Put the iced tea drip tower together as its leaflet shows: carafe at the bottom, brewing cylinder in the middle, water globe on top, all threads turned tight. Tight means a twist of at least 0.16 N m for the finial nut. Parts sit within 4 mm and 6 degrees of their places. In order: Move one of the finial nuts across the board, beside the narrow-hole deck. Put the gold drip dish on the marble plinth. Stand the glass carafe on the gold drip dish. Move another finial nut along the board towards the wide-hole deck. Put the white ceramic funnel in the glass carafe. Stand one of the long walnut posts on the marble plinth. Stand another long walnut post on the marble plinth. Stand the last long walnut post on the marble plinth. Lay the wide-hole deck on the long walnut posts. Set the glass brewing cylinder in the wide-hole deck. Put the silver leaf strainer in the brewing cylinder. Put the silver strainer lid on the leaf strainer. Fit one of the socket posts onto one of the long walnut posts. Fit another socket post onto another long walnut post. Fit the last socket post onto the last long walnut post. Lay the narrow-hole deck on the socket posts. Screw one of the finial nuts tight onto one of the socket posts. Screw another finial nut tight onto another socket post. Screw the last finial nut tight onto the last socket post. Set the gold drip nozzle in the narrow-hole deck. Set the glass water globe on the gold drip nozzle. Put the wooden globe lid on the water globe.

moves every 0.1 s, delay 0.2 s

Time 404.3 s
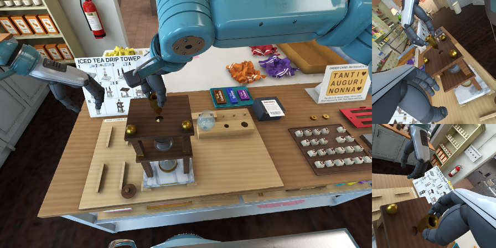C551 R482570325500600500442500581026t514527624i524568625m507568625e570522310 L433580330500600500406500465036t516479624i524428625m506428625e375537263

hold
hold
R501500500
R501501499500500501500
R500501499501500502500
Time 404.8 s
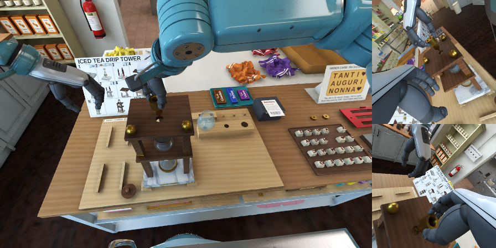C551 R482571325500600500442500581026t514527624i524568625m506568625e570522310 L433580330500600500406500465036t516479624i524428625m506428625e375537263

R500501499501500502500
R500502500
R500504500
R500504500
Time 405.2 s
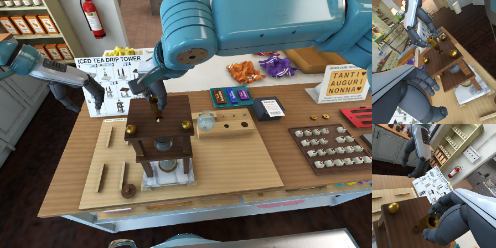C551 R482571325498600501442498581026t514527624i524568625m506568625e571523310 L433580330500600500406500465036t516479624i524428625m506428625e375537263

R500503500
R500502500t503515496
R500502500
R500503500
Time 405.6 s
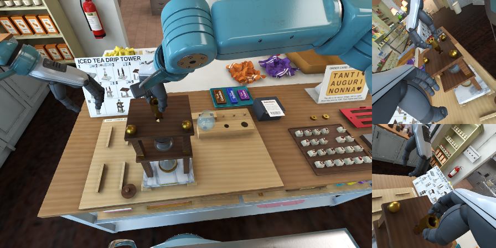C551 R482573325498600501442498581026t514527624i524568625m506568625e571524310 L433580330500600500406500465036t516479624i524428625m506428625e375537263

R500504500
R500505500
R500505499
R500505499
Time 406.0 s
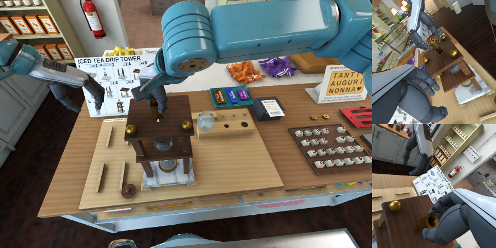C551 R482575325498600501442498581026t515527624i524568625m506568625e571525310 L433580330500600500406500465036t516479624i524428625m506428625e375537263

R500505500
R500505500
R500505500
R500505500
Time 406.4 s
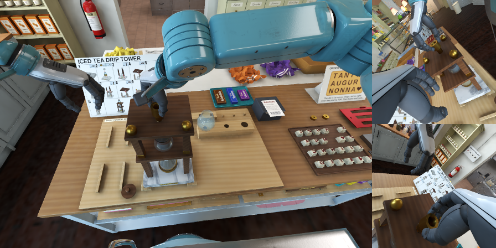C551 R482577325498600501442498581026t515527624i524568625m506568625e571526310 L433580330500600500406500465036t516479624i524428625m506428625e375537263

R500505500
R500504500
R500504500
R500505500
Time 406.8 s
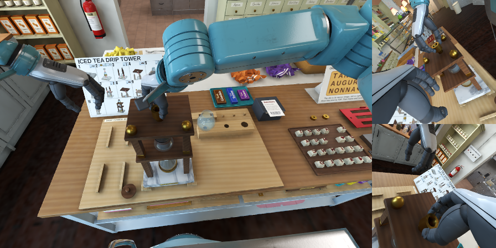C551 R482579325498600501442498581026t515527624i524568625m506568625e571528311 L433580330500600500406500465036t516479624i524428625m506428625e375537263

R500505500
R500505500e500500500
R500505500t500516496i498491498
R500504500
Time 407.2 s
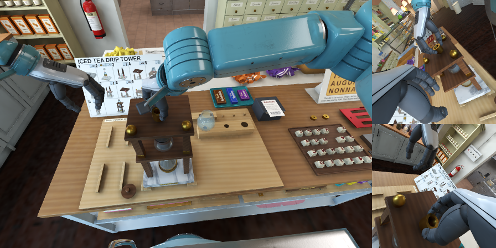C551 R482582325498600500442498581026t515527624i524568625m506568625e571529311 L433580330500600500406500465036t516479624i524428625m506428625e375537263

R500503500
R500502500
hold
R500502500
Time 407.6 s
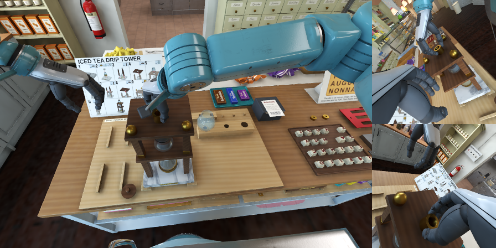C551 R482583325498600501442498581026t514527624i523568625m506568625e571529311 L433580330500600500406500465036t516479624i524428625m506428625e375537263

hold
hold
R500500500
hold
hold
hold
R500500500
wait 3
Rt501512497i500493498m500495498
Rt500505499i500497499m500498499
Rt500499500i500501500m500501500
Rt500499500m500501500
Rt500498500i499502500m500502500
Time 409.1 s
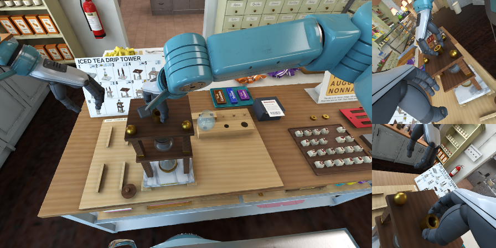C551 R482583325498600501442498581030t514525624i523570625m506569625e571529311 L433580330500600500406500465036t516479624i524428625m506428625e375537263

Rt500498500i500502500m500502500
Rt500494500i500505500m500505500
Rt501492500i500507500m500507500
Ri500505500
hold
Ri501501500
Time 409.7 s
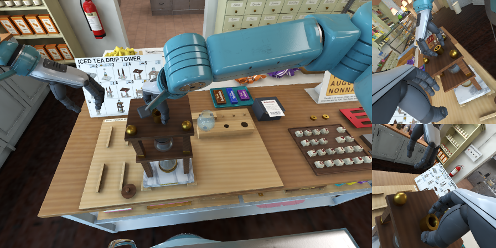C551 R482583325498600501442498581043t515518624i523576625m506576625e571529311 L433580330500600500406500465036t516479624i524428625m506428625e375537263

hold
hold
R500501500
R500502500
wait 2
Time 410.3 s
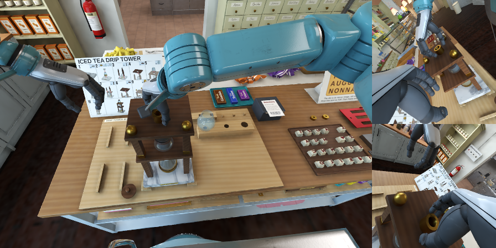C551 R482583325498600501442498581047t515516624i524578625m506578625e571530311 L433580330500600500406500465036t516479624i524428625m506428625e375537263

R500494500
R501487500
R502480501500499500500
R503476503t500498500i500502500m500502500
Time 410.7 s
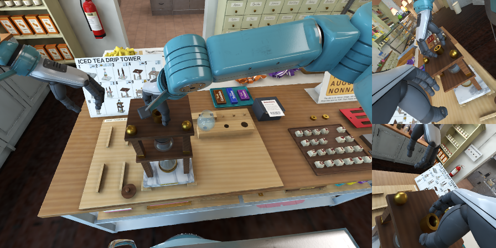C551 R482581325498600501442498582047t515516624i524578625m506578625e571528311 L433580330500600500406500465036t516479624i524428625m506428625e375537263

R508479509500498500500t500492500i500508500m500508500
R514486516500496500500t500489500i500511500m500511500
R522494524500495500500i500508500
R528500531500494500500
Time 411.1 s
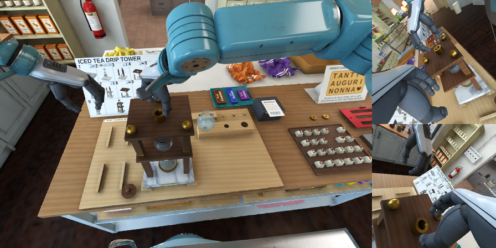C551 R486573329498600501439498579060t515509624i524585626m506585625e576525309 L433580330500600500406500465036t516479624i524428625m506428625e375537263

R533507536500493500500e530507492
R537512540500491500500e527510492
R537516539500490499500
R534518537500491499500
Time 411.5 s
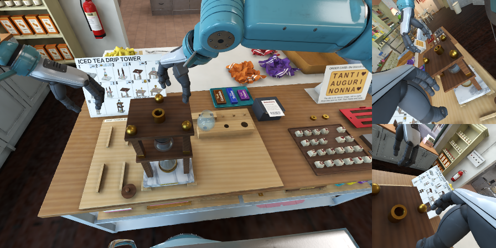C551 R497574342498600500432498574069t515505624i524588626m506589625e588529306 L433581330500600500406500465036t516479624i524428625m506428625e375537263

R529519532500492500500
R525522528500492500500
R522525525501492499500
R521528522501492499500
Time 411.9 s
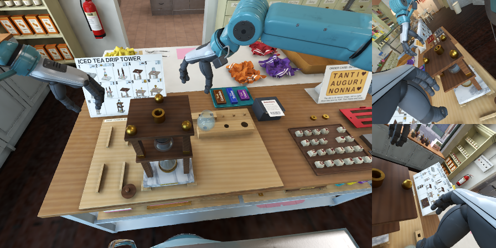C551 R511582356498600499423499564069t515505624i524588626m506589625e593536305 L433580330500600500406500465036t516479624i524428625m506428625e375537263

R518530519500493499500
R515530516500494500500
R511531512501494500500
R509534510501494499500
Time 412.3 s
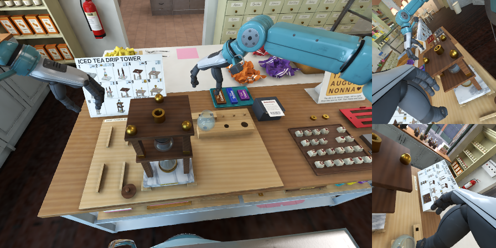C551 R520596366499600499416500554069t515505624i524588626m506589625e593544305 L433580330500600500406500465036t516479624i524428625m506428625e375537263

R506538508501494499500e491518501
R505540506500494500500e489519501
R503542503500494500500e488521500
R502542501500495499500
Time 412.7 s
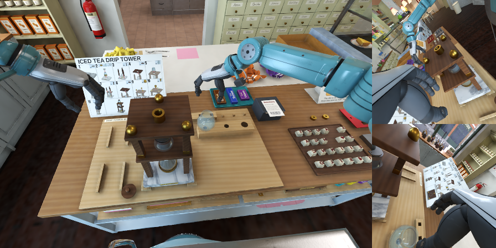C551 R523612370500600500411500546069t515505624i524588626m506589625e589552305 L433580330500600500406500465036t516479624i524428625m506428625e375537263

R500533501501497499500
R500521501501499500500
R500510500
R500504499
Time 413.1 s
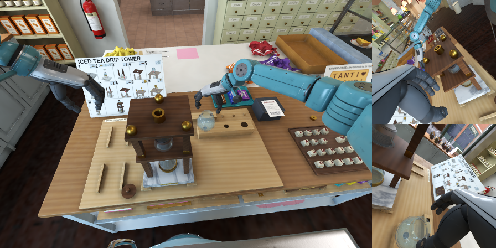C551 R524625370500600500409500542069t515505624i524588626m506589625e584560305 L433581330500600500406500465036t516479624i524428625m506428625e375537263

hold
R500500500
hold
R500503500
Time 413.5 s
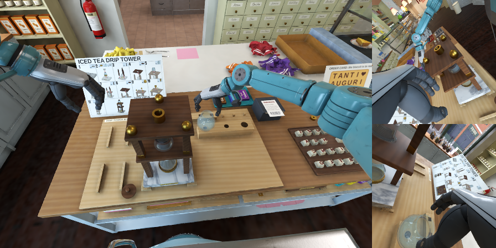C551 R524627370500600500409500542069t515505624i524588626m506589625e584561305 L433581330500600500406500465036t516479624i524428625m506428625e375537263

R500506500
R500509500
R500511500
R500510500
R500507500t500503500i500498500m500498501
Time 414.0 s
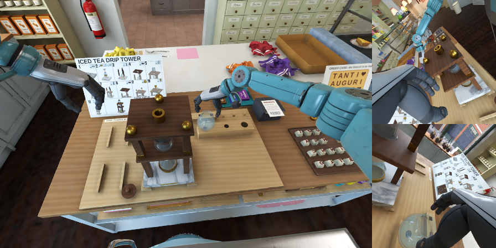C551 R524630370500600500409500542069t515505624i524588626m506589625e583563304 L433581330500600500406500465036t516479624i524428625m506428625e375537263

R500505500t500509500i500493500m500492501
R500503500t500513500i500489500m500488500
Rt500512500i500488500m500488500
Rt500502500i500499500m500499500
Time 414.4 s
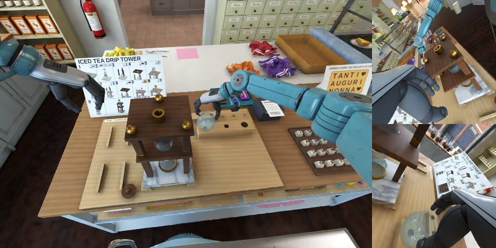C551 R524633370500600500409500542058t515510624i524584626m506584626e582564304 L433581330500600500406500465036t516479624i524428625m506428625e375537263

Rt501506499i499499499m500499499
Rt501514498i499496499m500495498
Rt501518497i499492499m500492498
Rt501516497
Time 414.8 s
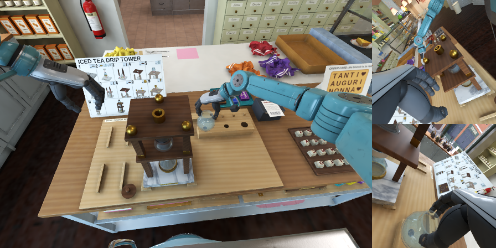C551 R524633370500600500409500542047t515517624i524579625m506578625e582564304 L433581330500600500406500465036t516479624i524428625m506428625e375537263

Rt501518497i499489499m500489498
R500495500m500488498
R500489500
R500484500t501519496m500490497
R500481500
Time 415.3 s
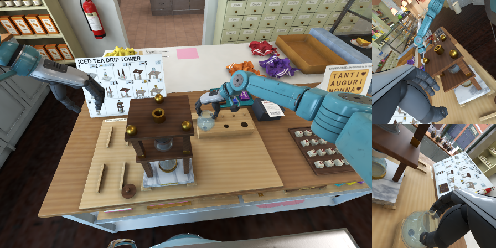C551 R524632370500600500409500542044t515517624i524577625m506577625e583563304 L433581330500600500406500465036t516479624i524428625m506428625e375537263

R500472500
R500462500e510478504
R500450500e511472504
R500441500e510470503
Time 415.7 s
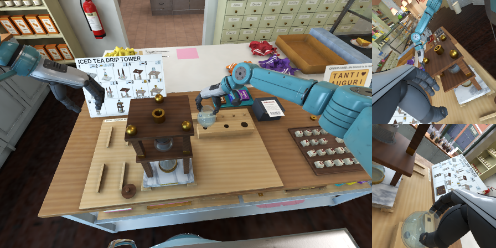C551 R524619370500600500409500542044t515517624i524577625m506577625e587557305 L433581330500600500406500465036t516479624i524428625m506428625e375537263

R500437500e507468503
R500436500
R499439500
R498442499
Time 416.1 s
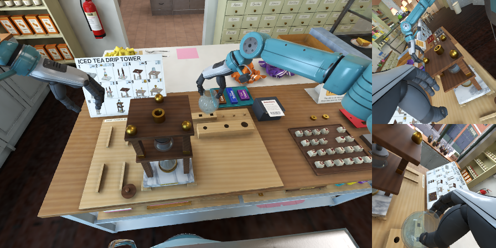C551 R524593370500600500409500542044t515517624i524577625m506577625e590543306 L433580330500600500406500465036t516479624i524428625m506428625e375537263

R497448497
R496454495
R492458491e496476500
R488459488
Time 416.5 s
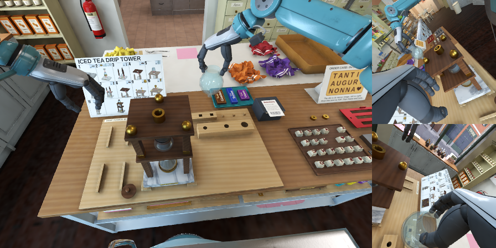C551 R523573369500600500409500542044t515517624i524577625m506577625e589534306 L433580330500600500406500465036t516479624i524428625m506428625e375537263

R486463485t500520496m500491498
R485470483
R482473481
R479476478
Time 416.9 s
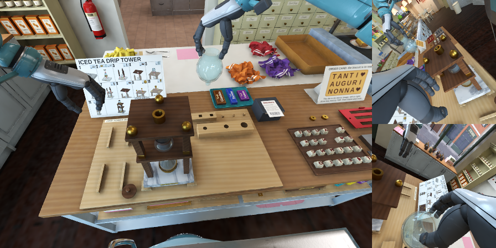C551 R518558364500600500409500542044t515517624i524577625m506577625e588526306 L433581331500600500406500465036t516479624i524428625m506428625e375538263

R477479476
R476483474e495486498
R472486469e493484498
R468487465
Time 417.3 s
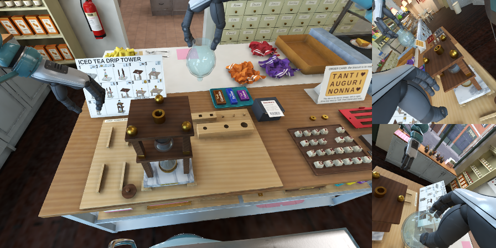C551 R509548354500600500409500542044t514518624i524577625m506577625e586520305 L433581330500600500406500465036t516479624i524428625m506428625e375538263

R464489461
R463493460
R467498464
R473503470
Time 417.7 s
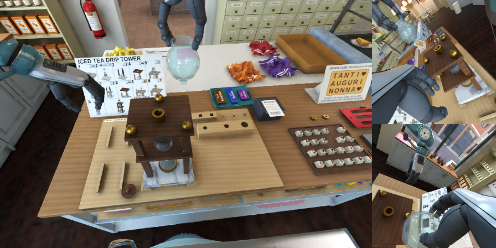C551 R495542339501600500409500542044t514518624i524577625m506577625e580513305 L433580330500600500406500465036t516479624i524428625m506428625e375537263

R480510478e489495501
R485515484e494499501
R491517491e497504502
R497517497e501506502
